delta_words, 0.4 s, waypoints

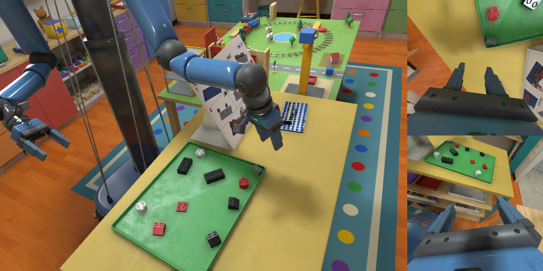R -551 550 651, 76 53 -38, -21 -35 -91, 94. L 134 553 606, 26 96 5, -51 10 86, 47. Base. Camera 709, -8 64 76, 99 12 0

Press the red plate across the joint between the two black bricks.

R right 0 tipaway 0 L left 119 down 19 near 75 tipnear 2 cw 17 tipright 1 B500500500
